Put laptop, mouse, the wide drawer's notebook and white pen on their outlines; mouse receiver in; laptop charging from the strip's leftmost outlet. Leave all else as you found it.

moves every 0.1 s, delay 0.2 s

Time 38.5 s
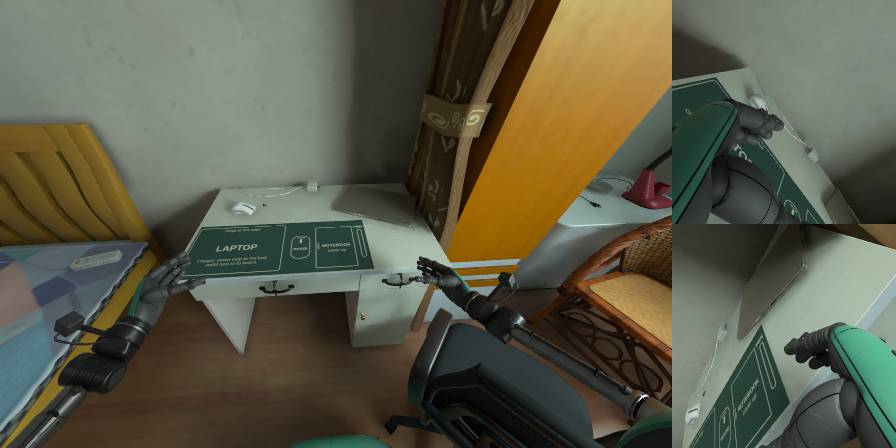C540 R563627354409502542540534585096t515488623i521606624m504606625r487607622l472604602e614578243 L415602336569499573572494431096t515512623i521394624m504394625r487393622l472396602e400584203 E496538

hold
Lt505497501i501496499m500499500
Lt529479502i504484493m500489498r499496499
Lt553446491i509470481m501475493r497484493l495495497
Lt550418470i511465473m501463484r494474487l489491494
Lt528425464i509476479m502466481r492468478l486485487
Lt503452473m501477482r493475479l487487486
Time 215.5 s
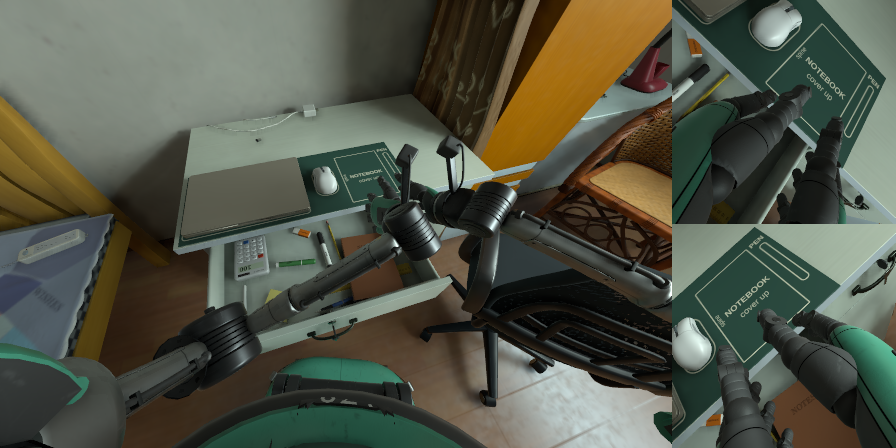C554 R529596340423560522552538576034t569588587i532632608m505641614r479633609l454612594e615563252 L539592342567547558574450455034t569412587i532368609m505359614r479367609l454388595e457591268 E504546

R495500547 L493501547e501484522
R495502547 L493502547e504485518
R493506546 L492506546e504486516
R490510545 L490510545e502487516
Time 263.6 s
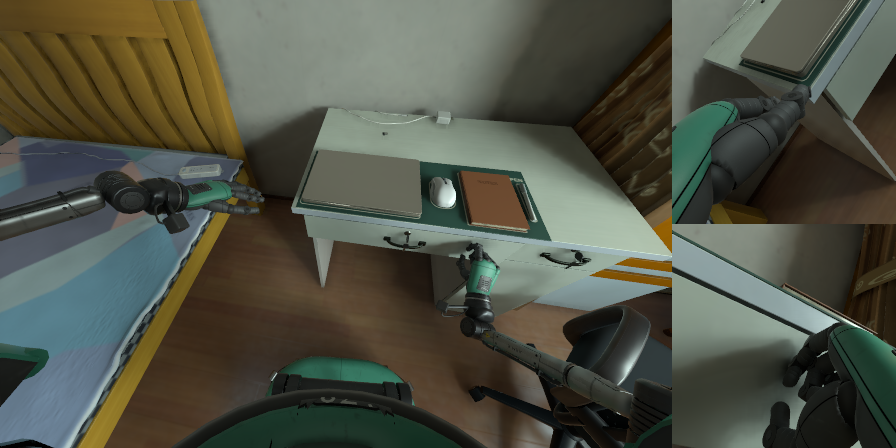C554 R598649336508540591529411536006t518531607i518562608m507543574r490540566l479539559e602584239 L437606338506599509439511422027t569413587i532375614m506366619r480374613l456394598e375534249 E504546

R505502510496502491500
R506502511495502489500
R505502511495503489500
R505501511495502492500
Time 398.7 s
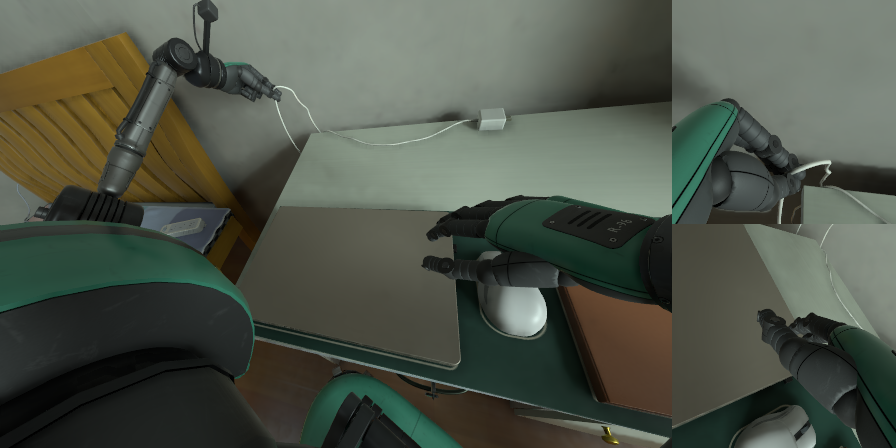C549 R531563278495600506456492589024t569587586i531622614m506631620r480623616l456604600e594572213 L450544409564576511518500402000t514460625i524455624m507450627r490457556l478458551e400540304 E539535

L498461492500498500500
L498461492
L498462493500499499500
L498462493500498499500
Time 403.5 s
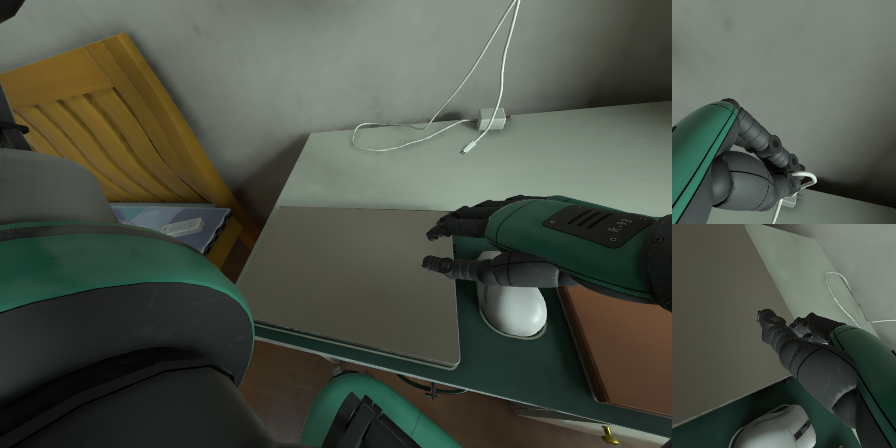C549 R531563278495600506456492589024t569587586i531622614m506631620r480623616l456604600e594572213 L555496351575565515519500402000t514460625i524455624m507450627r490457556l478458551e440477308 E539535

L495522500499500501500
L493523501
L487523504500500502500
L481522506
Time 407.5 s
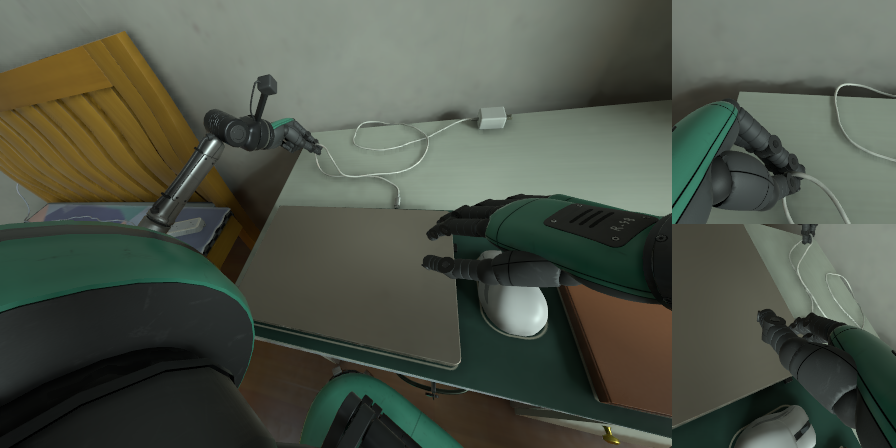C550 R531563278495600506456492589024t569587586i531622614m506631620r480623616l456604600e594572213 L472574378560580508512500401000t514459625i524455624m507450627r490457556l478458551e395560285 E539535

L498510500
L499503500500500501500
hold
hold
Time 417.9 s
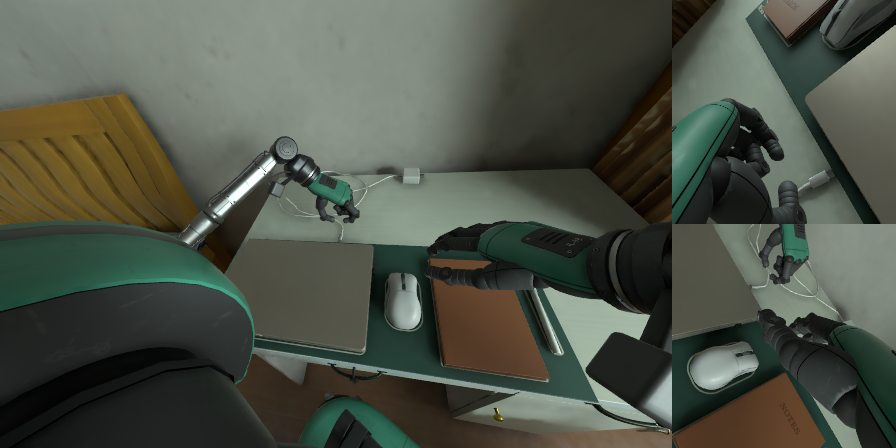C545 R539570287496600507457492590024t569587586i531622614m506631620r480623616l456604600e600571211 L490598355500600500402500522011t517471606i517435608m507456574r490460566l479461560e412568304 E539535

hold
Rt500501500i500501500
Rt499504497i500506497m500503498r500501499
Rt497507495i498511493m499510493r501507496l500503499
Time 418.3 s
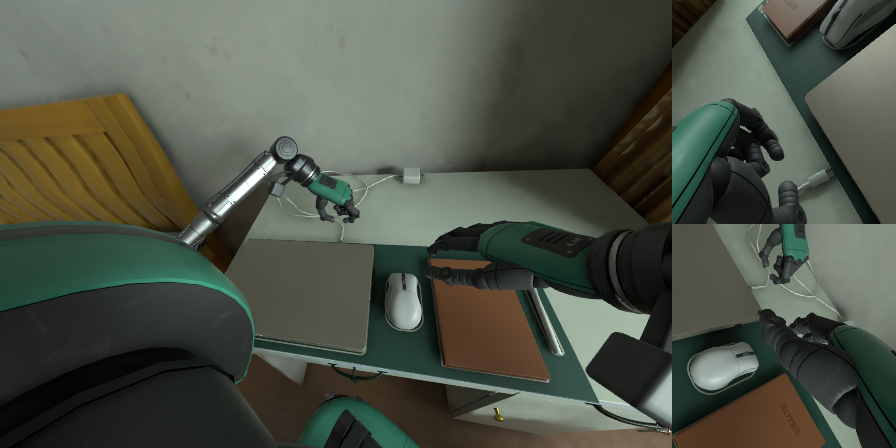C545 R539570287496600507457492590024t569587586i531622614m506631620r480623616l456604600e600571211 L490598355500600500402500522011t517471606i517435608m507456574r490460566l479461560e412568304 E539535

Rt492512490i497515488m499515489r502514490l502509495
Rt490511492i496512489r503513490l504510494
Rt493508493i498508492m499513488r502514487l504513489
Rt493505497i499506494l503510491
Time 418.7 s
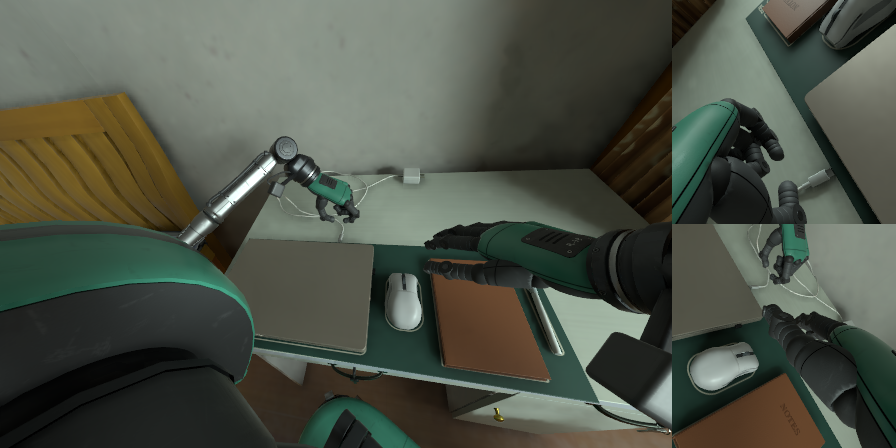C545 R539570287496600507457492590028t564597579i528636605m505643612r481633609l457610597e600571211 L490598355500600500402500522011t517471606i517435608m507456574r490460566l479461560e412568304 E539535

Rt496502500i499502498r500506494l501507493
Rt501495505i494484515m500486511r500497503
Rt498482511i490452529m499440523r501468519l501487510
Rt489468512i491422526m501402498r505418512l507449517
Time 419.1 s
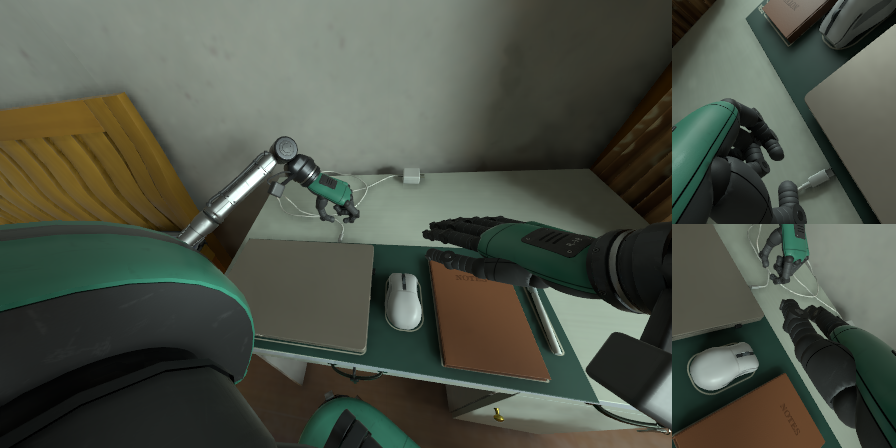C545 R539570287496600507457492590030t556603576i526642599m504653603r483644599l460621586e600571211 L490598355500600500402500522011t517471606i517435608m507456574r490460566l479461560e412568304 E539535

Rt475458505i497423511m502412461r507404472l515422492
Rt470459496i500452499m502451454r506433451l515435464
Rt479472494i501480496m501487473l514469461
Rt489486495i500494498m501498493l505495477
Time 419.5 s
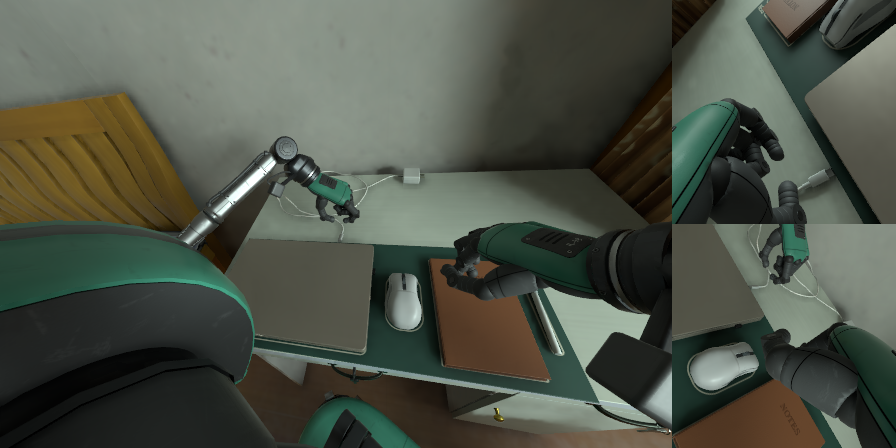C545 R539570287496600507457492590000t539567588i517560628m505548594r489548597l467552594e600571211 L490599355500600500402500522011t517471606i517435608m507456574r490460566l479461560e412568304 E539535

Rt493497496m500500494r500500494l502499494
Rt496499498r500501496l500500496 L500502499500500499500t500496500i500504500
Rt497500498 L499508499499501497500t500495500i501505500
Rt499500498 L498514498499502496500
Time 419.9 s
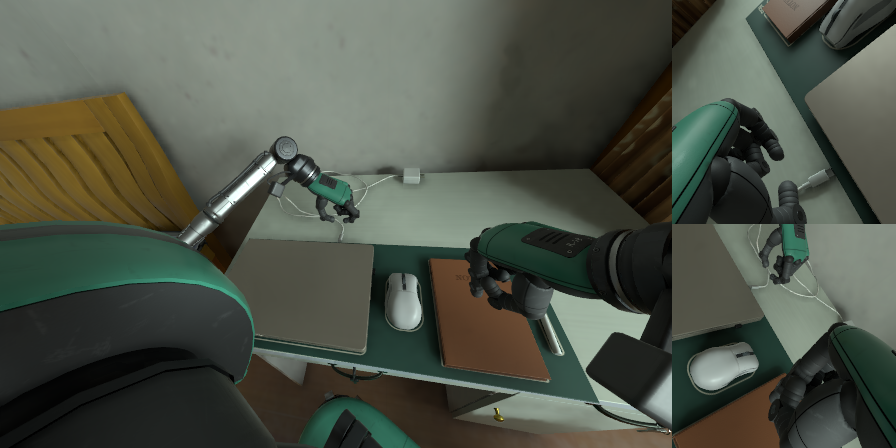C545 R539570287496600507457492590000t523544583i517548624m506544576r490540568l478538562e600571211 L490599355500600500402500522010t517471606i517435608m507456574r490460566l479461560e412568304 E539535

L498517498499502495500i500503500
L498516497499502494500t500498500i500502500
L498516497498501494500
L498513498498501496500t500501499i500502499
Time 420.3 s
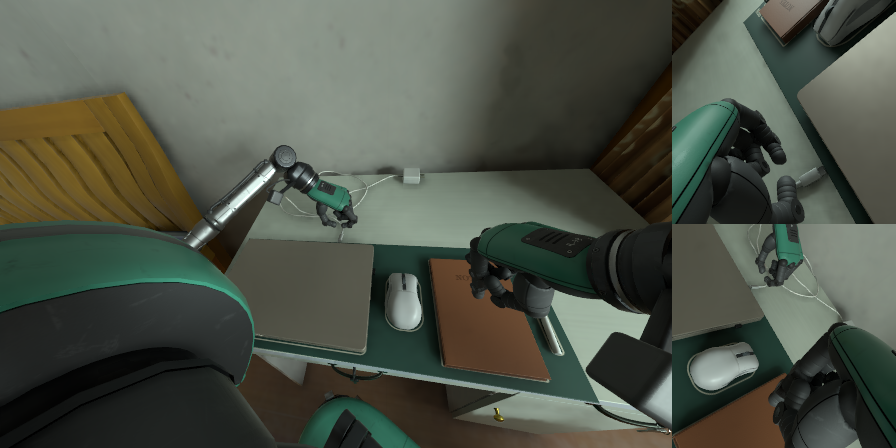C545 R539570287496600507457492590000t521544581i517546624m506544574r490541567l478539560e600571211 L490604355507600499403507524003t517466606i518440608m507456574r490460566l479461560e412572301 E539535

L499508499499501498500t500501500i500501500
hold
Lt501497499i501503499m500500498r500500498l500500498
Lt500498500i500499500m499500500r499500500l500501500
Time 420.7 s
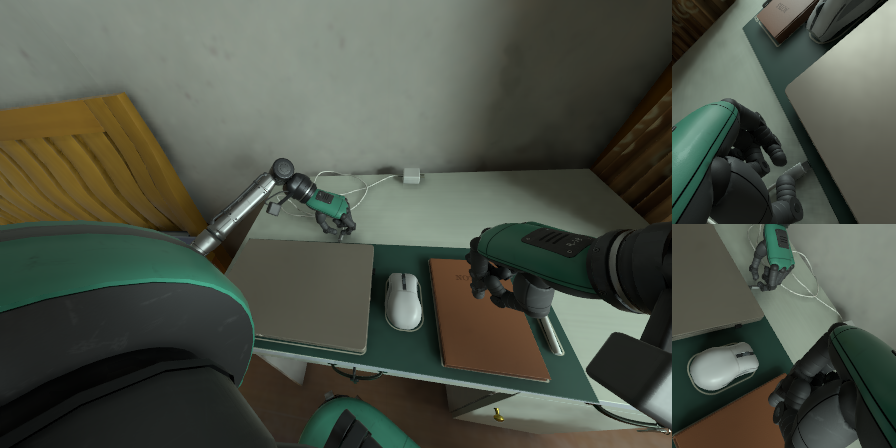C545 R539570287496600507457492590000t521544581i518546624m506544574r490541567l478539560e600571211 L489609354512599497404512525002t517466606i518442608m507456574r490460566l479461560e412574299 E539535

Li500499500r500500501l500500501
Lm500500501r500500501l500500501
hold
hold
L500500500
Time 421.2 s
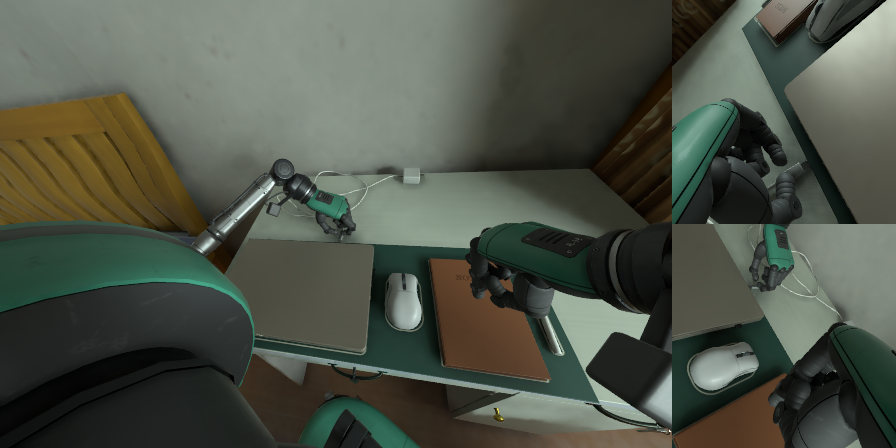C545 R539570287496600507457492590000t521544581i518546624m506544574r490541567l478539560e600571211 L489609354512599497404512525000t518464606i519441608m506456574r490460566l478461560e412574299 E539535

L501502500
L501504500
L501505500
L501504500
L501503500
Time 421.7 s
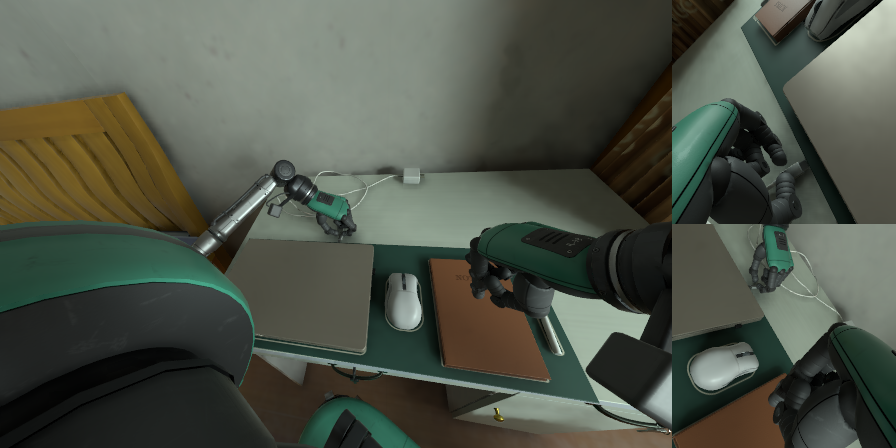C545 R539570287496600507457492590000t521544581i518546624m506544574r490541567l478539560e600571211 L490610354512599497404512525000t518464606i519441608m506456574r490460566l478461560e413574299 E539535

L500503500
L501502500
L501502500
L501501500
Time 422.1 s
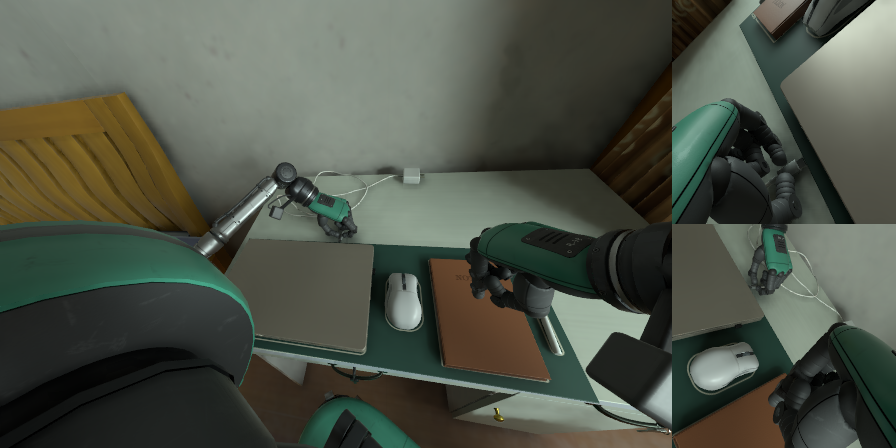C545 R539570287496600507457492590000t521544581i518546624m506544574r490541567l478539560e600571211 L490612354512599497404512525000t518464606i519441608m506456574r490460566l478461560e413575299 E539535

L501502499
hold
L500501499
L500501500
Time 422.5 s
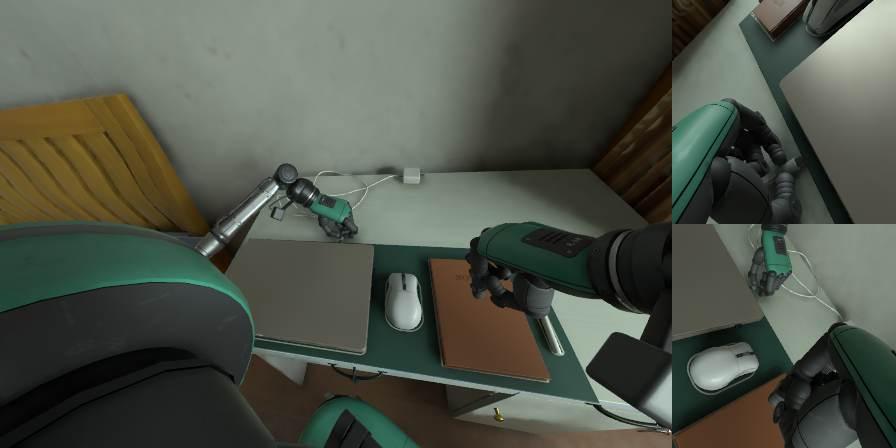C545 R539570287496600507457492590000t521544581i518546624m506544574r490541567l478539560e600571211 L491612354512599497404512525001t517464606i519441608m506456574r490460566l478461560e413575299 E539535

L500501500
L500500500t500501501
hold
hold
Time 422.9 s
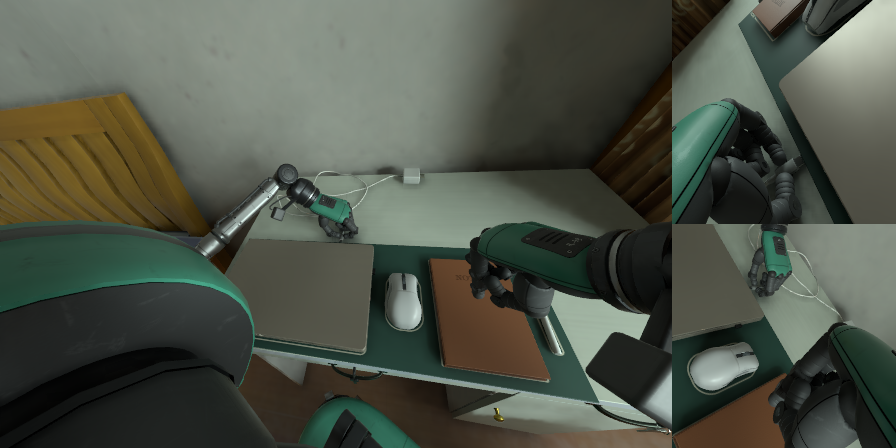C545 R539570287496600507457492590000t521544581i518546624m506544574r490541567l478539560e600571211 L491612354512599497404512525000t517464606i519441608m506456574r490460566l478461560e413575299 E539535

hold
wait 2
L500501500502500506500
L500501500503500510500
L500501500502500508500
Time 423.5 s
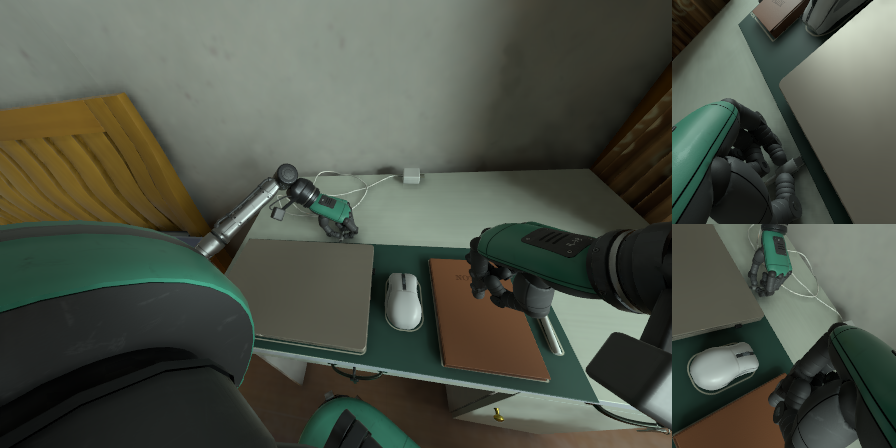C545 R539570287496600507457492590000t521544581i518546624m506544574r490541567l478539560e600571211 L490612354511599497404511525000t517464606i519441608m506456574r490460566l478461560e413574299 E539535

Lt501502501
hold
hold
Lt500501501
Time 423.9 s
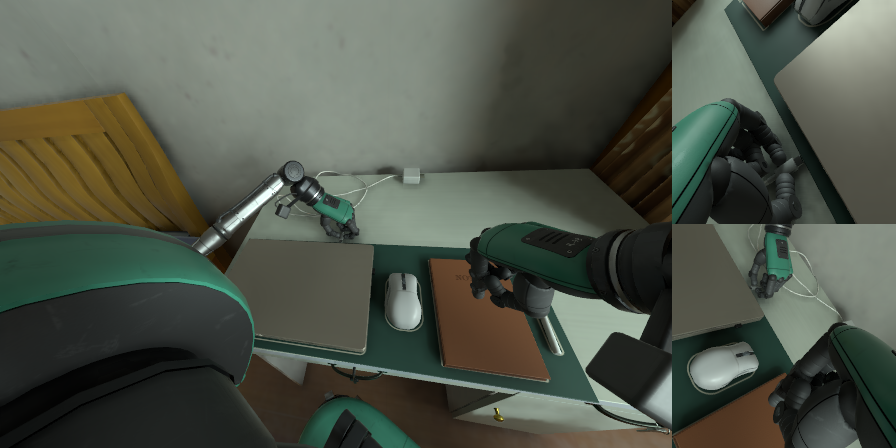C545 R539570287496600507457492590000t521544581i518546624m506544574r490541567l478539560e600571211 L490612354502600499403502525001t518465606i519441608m506456574r490460566l478461560e413573301 E539535

hold
Lt500496500i500505500
hold
Lt500501500i499500500
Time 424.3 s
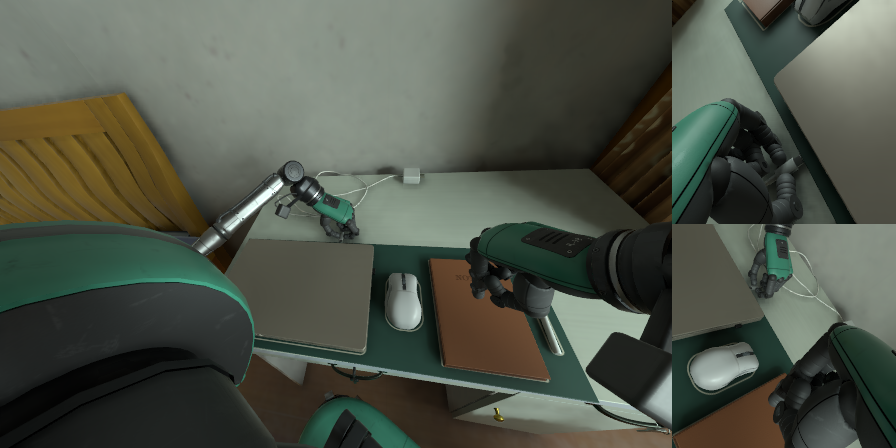C545 R539570287496600507457492590000t521544581i518546624m506544574r490541567l478539560e600571211 L490612354502600499403502525001t518465607i518442608m506456574r490460566l478461560e413573301 E539535

Lt500499498i500501498m500500499r500500499l500500499
Lt500497498i500503498m500500497r500500497l501500497
hold
Lm500500497r500500497
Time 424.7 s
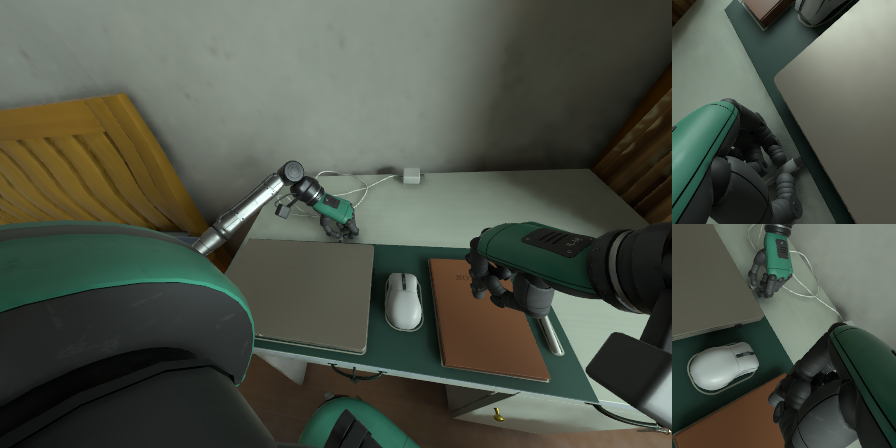C545 R539570287496600507457492590000t521544581i518546624m506544574r490541567l478539560e600571211 L490613354502600499403502525000t518464606i518442607m506456573r490460565l479461559e413573301 E539535

Lm500500497r500500497l501500497
Li501503499m500500497
Lm500500497r500500497
Lm500500497r500499497l500499498
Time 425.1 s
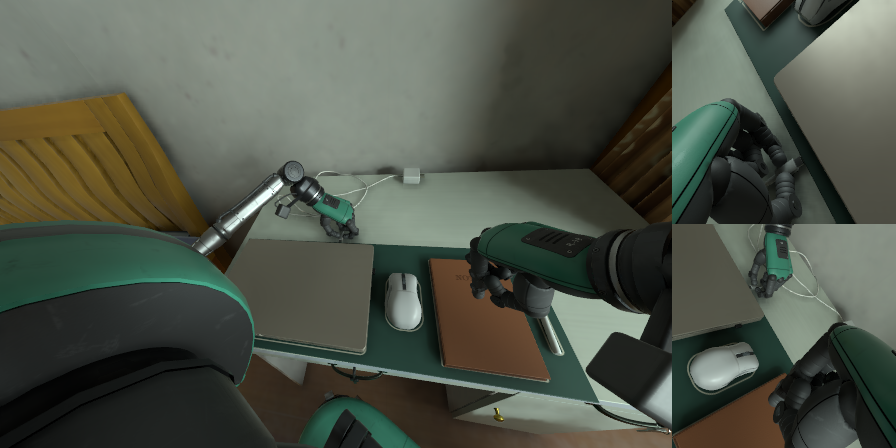C545 R539570287496600507457492590000t521544581i518546624m506544574r490541567l478539560e600571211 L490612354502600499403502525000t518464606i518443607m507456569r490460561l479461555e413573301 E539535

L500499500
L500498500m500500497
L500496500497500501500m500499498r499499499l500499499
L499494499493500502500
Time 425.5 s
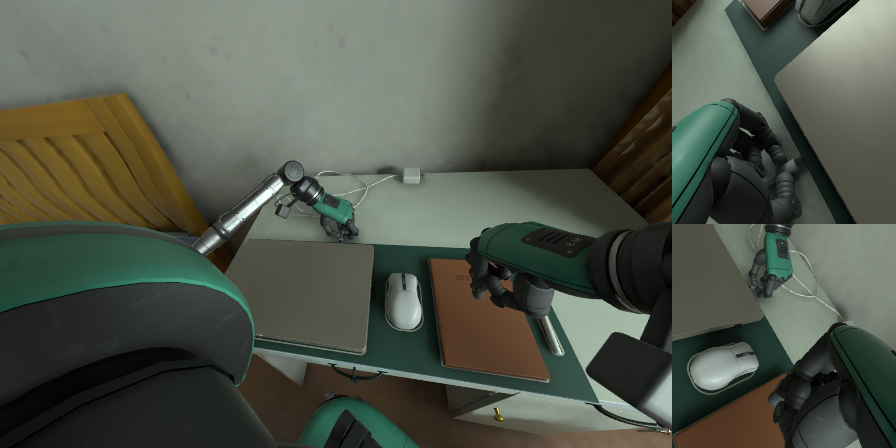C545 R539570287496600507457492590000t521544581i518546624m506544574r490541567l478539560e600571211 L490612354502600499403502525000t518464606i519443608m507456566r490459559l479460553e413573301 E539535

L499494498489500503500
L499496496486500504500
L499498494484500504500
L499500494485500504500
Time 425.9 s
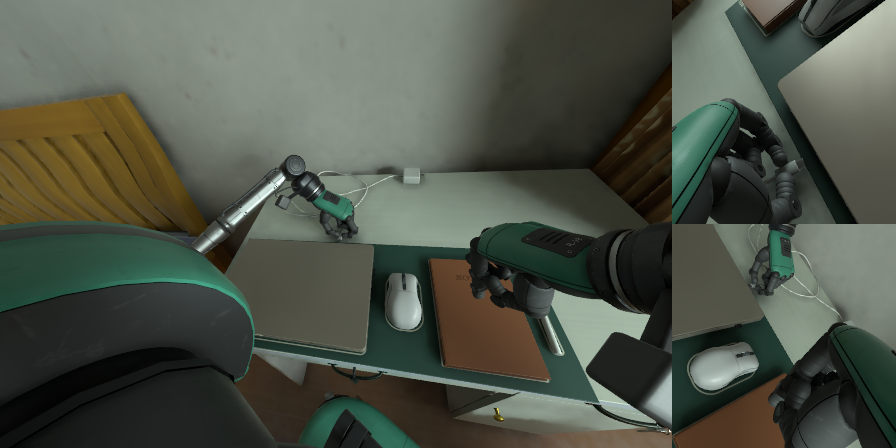C545 R539570287496600507457492590000t521544581i518546624m506544574r490541567l478539560e600571211 L490610352497598482403502525000t518464606i519443608m507455564r490459558l478459552e417572305 E539535

L499501496489500503500
L499502498
L499501499499500501500
L500501500
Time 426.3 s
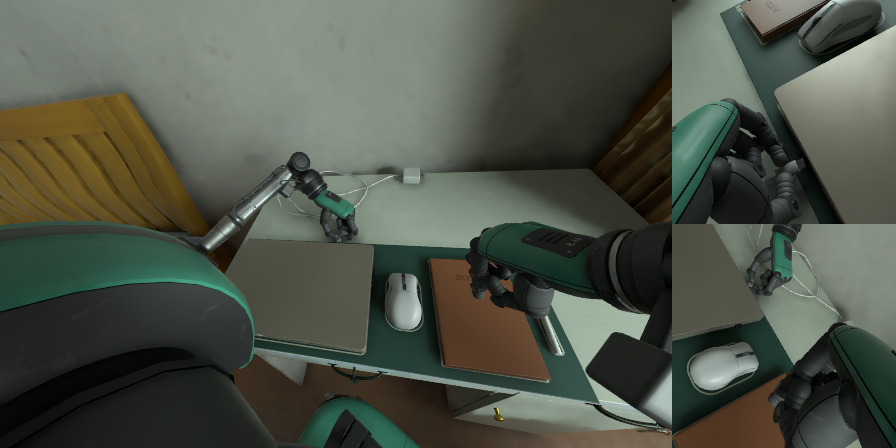C545 R539570287496600507457492590000t521544581i518546624m506544574r490541567l478539560e600571211 L489611350494595469403502525000t518464606i519443608m507455564r490459558l478459552e420572308 E539535

hold
L500500500
hold
hold
L500500501
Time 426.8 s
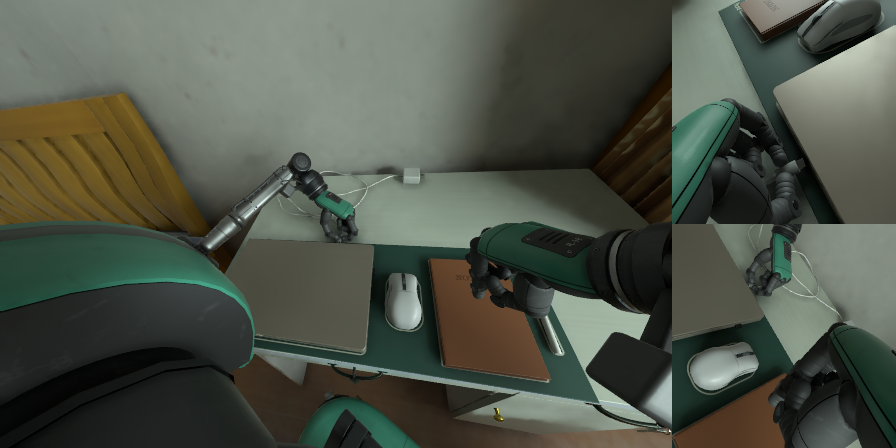C545 R539570287496600507457492590000t521544581i518546624m506544574r490541567l478539560e600571211 L489611350493595470403501525000t517464606i519443608m507455564r490459558l478459552e420572308 E539535

L500502501t501497499r500499500
Lm500500501
L500502500l500500501
L500502500t501498499i500502499m500500502r500500501
L500502500
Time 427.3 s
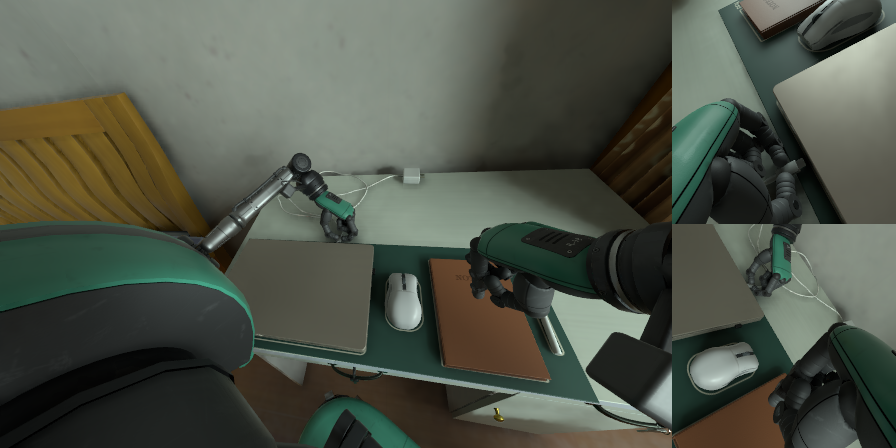C545 R539570287496600507457492590000t521544581i518546624m506544574r490541567l478539560e600571211 L489612351493595470403501525000t518464606i519443608m507455565r490458558l478459552e421572308 E539535

L500502500l501501501
L500502500m500501501r500500501
L500502500
hold
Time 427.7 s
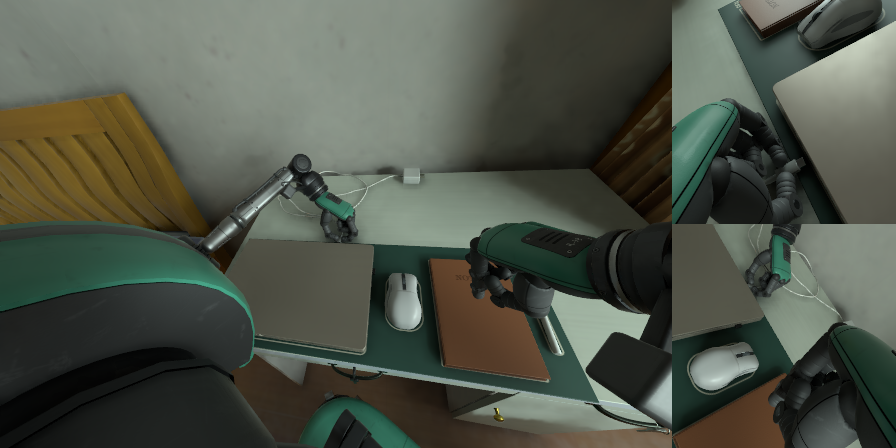C545 R539570287496600507457492590000t521544581i518546624m506544574r490541567l478539560e600571211 L489612351494595470403501525000t519464606i519443607m507455566r490458559l478459554e421573308 E539535

Lm500500501
hold
Ll500500501
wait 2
L500502500
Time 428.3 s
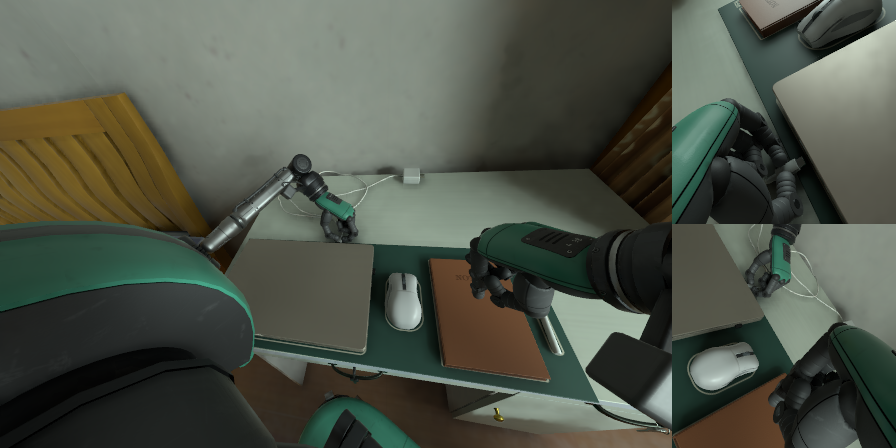C545 R539570287496600507457492590000t521544581i518546624m506544574r490541567l478539560e600571211 L489612351494595470403501525000t519464606i519443607m507456568r490458560l478460555e421573308 E539535

L500503500
hold
L500503499
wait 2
L500503500
hold
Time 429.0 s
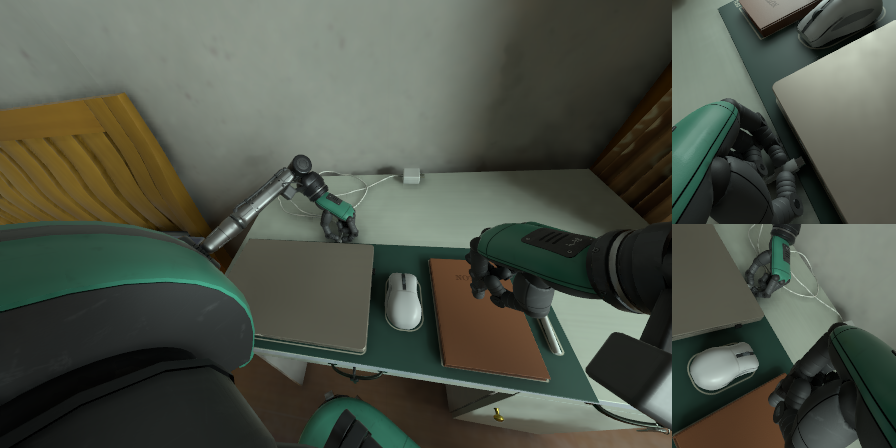C545 R539570287496600507457492590000t521544581i518546624m506544574r490541567l478539560e600571211 L489613351494595470403501525000t519464605i519443607m507456568r490458560l478460555e421573308 E539535

hold
Lt499498500i500503499r500501501
Lt500495499i501505498m500500499r500501500l501500499
Lt500493498i501507497m500499498r500499498l500499498
Lm500500497r500499497
L500501499m500500497l500499498
L500499499m500500497r500499498l500499498
L500497499
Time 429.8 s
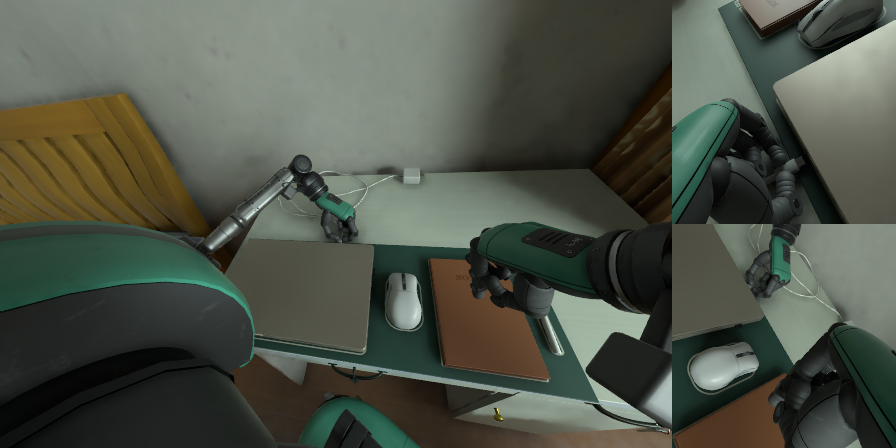C545 R539570287496600507457492590000t521544581i518546624m506544574r490541567l478539560e600571211 L489613351494595470403501525000t518463606i519443607m507456565r490458558l478459553e421573308 E539535

L500495500
L500492500
L500490500
L500489502
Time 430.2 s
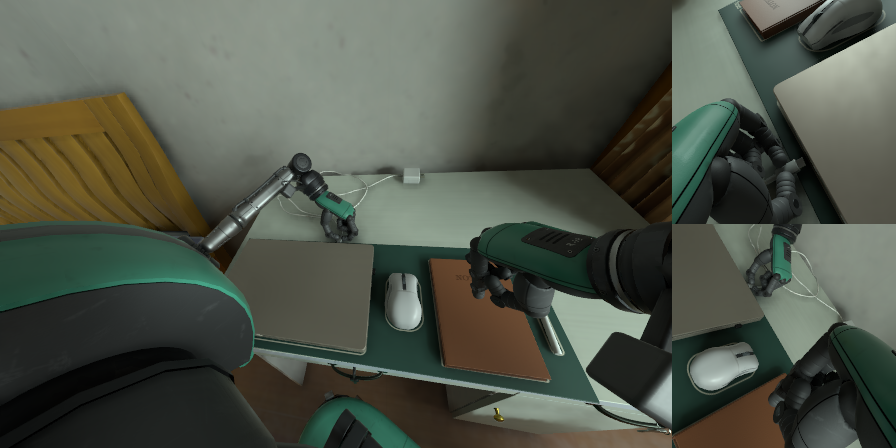C545 R539570287496600507457492590000t521544581i518546624m506544574r490541567l478539560e600571211 L489611351493595470403501525000t518463606i519443608m507456563r490457557l478458551e421572308 E539535

L500489504
L500490505
L500493504
L501496503
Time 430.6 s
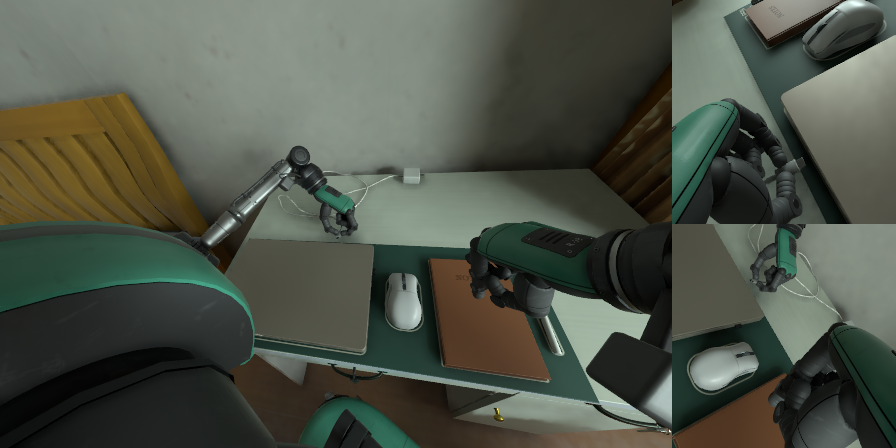C545 R539570287496600507457492590000t521544581i518546624m506544574r490541567l478539560e600571211 L489606352494595470403501525000t518463607i519443608m507456563r490457557l478458551e421571309 E539535

L500498501
hold
hold
hold
Rt501502501i499506502m500500501
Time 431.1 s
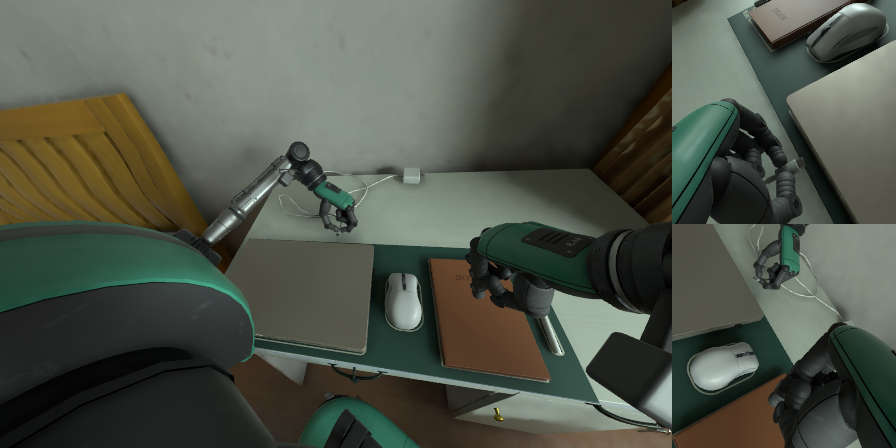C545 R539570287496600507457492590000t521544581i518546624m506544574r490541567l478539560e600571211 L489605353494595470403501525000t518463607i519443608m507456563r490457557l478458551e422571310 E539535

Rt511512508i498533505m500502517r500499506l500500501
Rt527525514i504566497m498527545r498507533l500499514
Rt539534509i512583477m498578545r493547553l491521540
Rt536531499i516568465m500605509r487599527l478563538
Rt521521491i513535474m502582482r489599493l473584505
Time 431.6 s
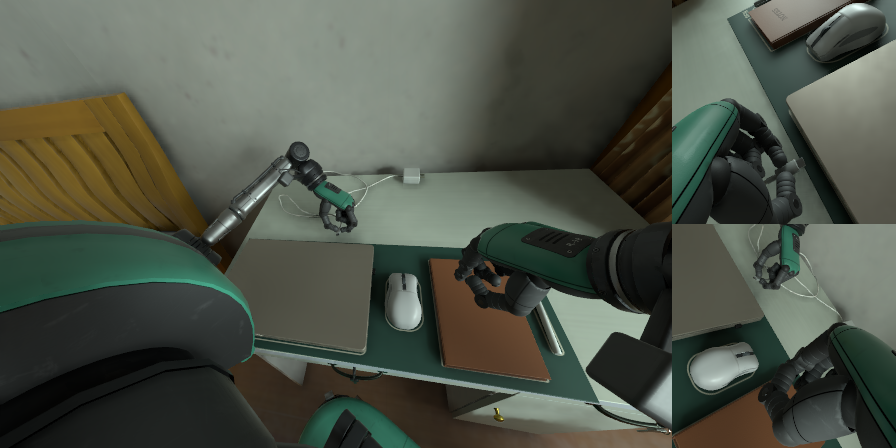C545 R539570287496600507457492590008t547566596i520608623m504570621r488548602l478539577e600571211 L489605353494595470403501525000t518463607i519443608m507456563r490457557l478458551e422571310 E539535

Ri507512487m502538476r495562472
Rt501505495i504505493m501514486r499518484
Rt500502499i502505493r500505494l499507493
Ri501505493
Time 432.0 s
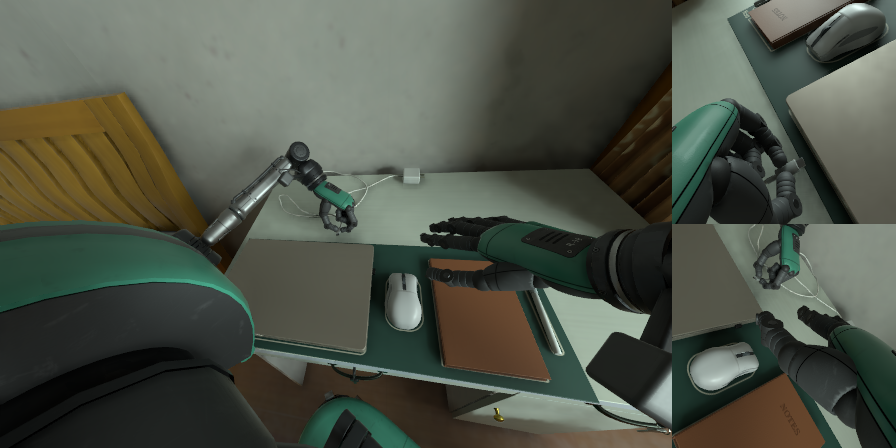C545 R539570287496600507457492590046t569587587i533641600m506656599r477647595l451622583e600571211 L489605353494595470403501525000t518463607i519443608m507456563r490457557l478458551e422571310 E539535

Rl500501499
R495502502501499500500i500499501m500494507r501495506l502494508 L495494498500497500500
R486507507502498501500i499493507m500488513r501489512l503490511 L486484495500492501500
R478510510503498502500i499493507m500489512r501489512 L477481494500487503500
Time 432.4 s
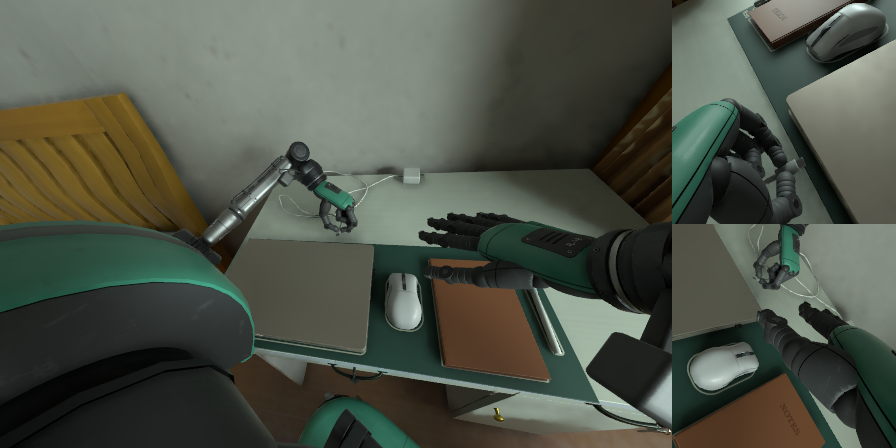C545 R539570287496600507457492590047t569588587i534642598m506656599r477647595l451622584e600571211 L489605352494595469403501523000t518463607i519443608m507456563r490457557l478458551e421570309 E539535

R475511511504498502500i499494505m500487511r501488511l502492507 L471486496499484504500
R476511512504497502500i499495503m500484512r502484512l501494505 L469491498499482504500
R477512512504497501500i499495503m500495504r501495503 L469494499499481504500
R477512512504497501500i499494503m500492505r501492505l501494504 L469494500499481505500
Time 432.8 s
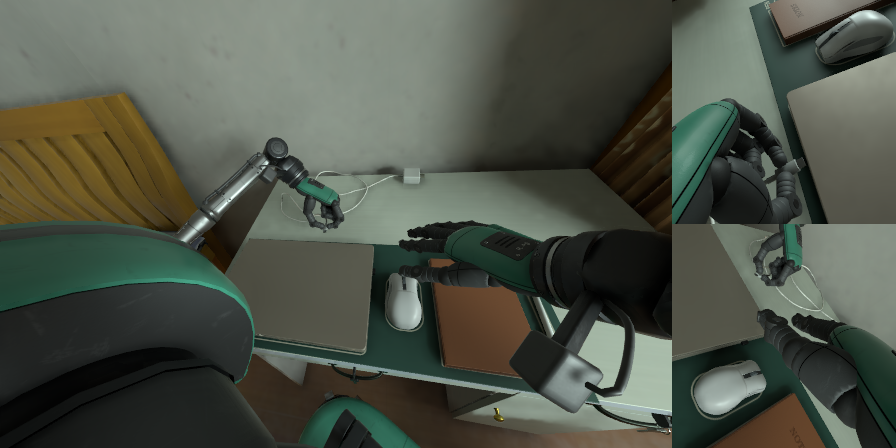C545 R529575292492599512454486588032t568588587i532630610m506639616r479631611l454611596e595575215 L478599351497595468400497502000t518463607i519443608m507456563r490457557l478458551e409566303 E539535

R476511511504497502500i502510491m500499500r500499500l500501499 L469494499499481505500
R476511511504497502500t499501499i502510492m500498501r500497502l500501499 L469494499499481505500
R477512511504497502500t498502499i501507493m500496502r500496502l500499500 L469495499499481505500
R477512512504497502500t497503499i500500499m500494503r501495503l501497502 L469495500499481505500
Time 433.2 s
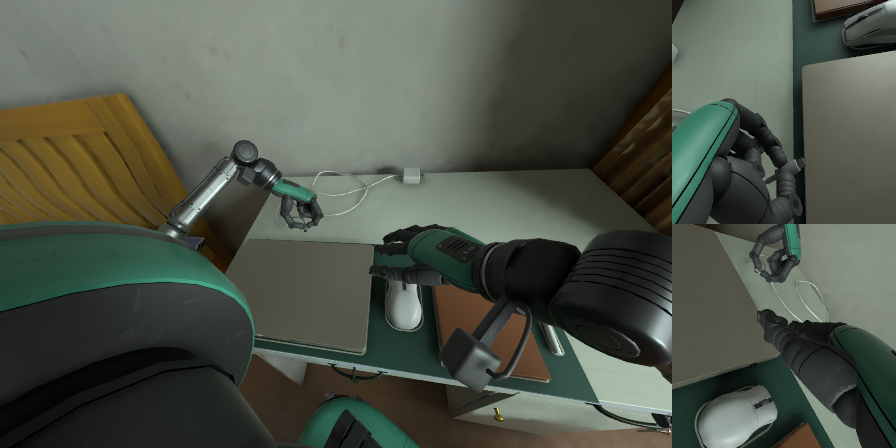C545 R519579297490598516451481585030t568588587i532631609m506634619r480625614l455609597e590578218 L465596350500594466404491474000t518463607i519443608m507456563r490457557l478458551e402568292 E539535

R477511512504497502500t496503499i500499500m500495503r501495503 L469496499499482505500
R477511512504497502500t497502499i500501498m500494503r501495503l501497502 L470499498500482505500
R476511511504497502500t499501499m500494503r500496502 L471501498500481505500
R476512511504497502500t498501499r500496502 L472503498499481505500
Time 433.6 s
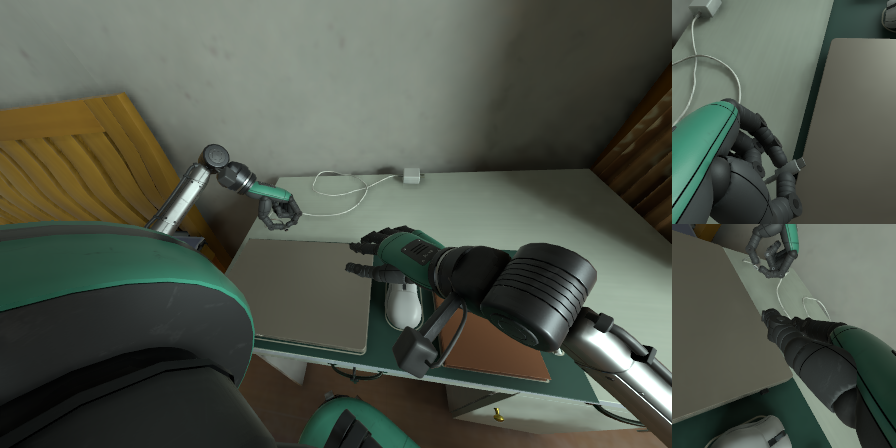C545 R510584302486597521448475582022t564591585i532629611m506627622r481619617l456606599e585582221 L453595350503594466415485450000t518463607i519443608m507456563r490457557l478458551e399571282 E539535

R477512511504498502500t497502499m500495502r500496501l501498501 L473505497499482505500
R477513510504498502500m500495502r501496501 L473506497499482505500
R477514509504498501500t498501499m500495502r501496501l501498501 L473507497499481504500
R478515508503498501500t507495502i499494503m500511495r499509496l499501499 L473507496500481504500
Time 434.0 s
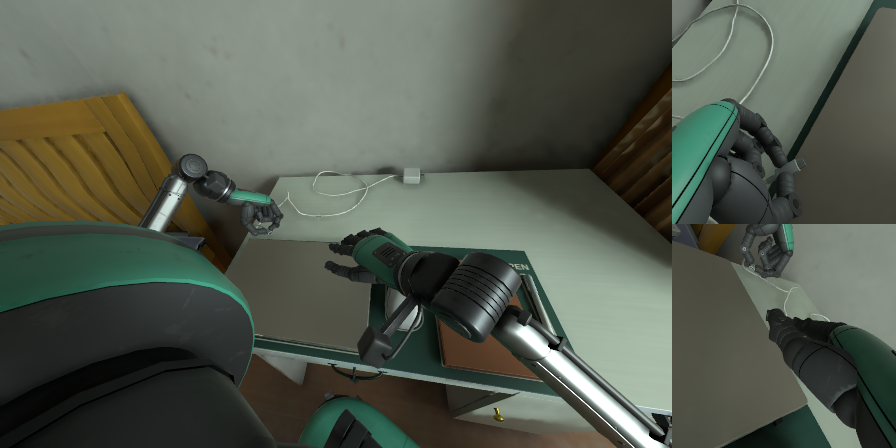C545 R499589307483595525446470578016t562593584i532628612m506620625r481614619l457603601e579585224 L441597349507594466433479429000t518463607i519443608m507456563r490457557l478458551e398573273 E539535

R478516506i499494503 L474507496500481505500
R478518504i499495502l499502499 L474506497499481505500
R479519503i500501498 L473507497499482505500
R479520503i501503497 L472509498499482505500
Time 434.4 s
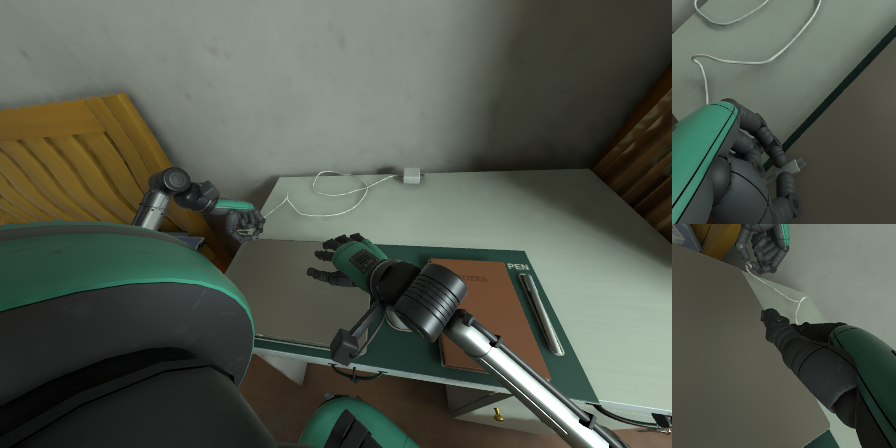C545 R490596310482594527445467577022t568589586i530620618m506630621r480622616l456604600e572587225 L430600348510594468456475413000t518463607i519443608m507456563r490457557l478458551e398575265 E539535

R479520503i501504496 L471512500500483504500
R483515502i501504496 L477511501500488503500
R492507501i500504496 L488506501500494502500
Ri500503496
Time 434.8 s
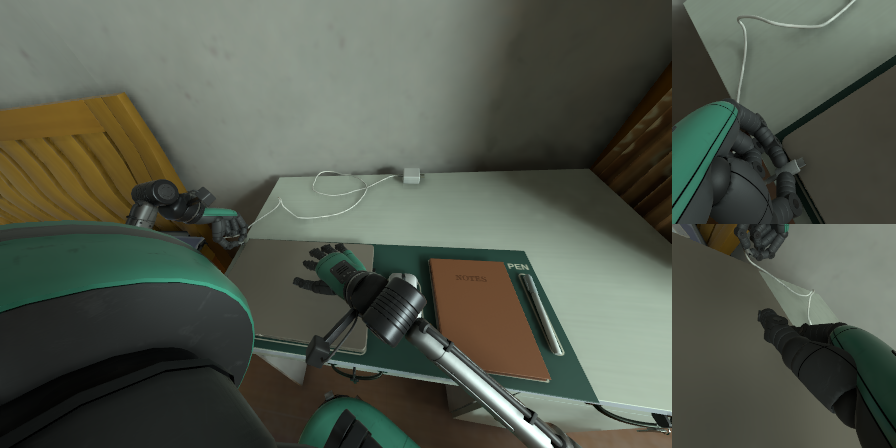C545 R482604311482594527445467577022t568588586i531619618m506631620r480623615l456604600e566590226 L419604348513595470479473406000t518463607i519443608m507456563r490457557l478458551e399576260 E539535

hold
R500499500i500501498
Ri500501499
R500500500
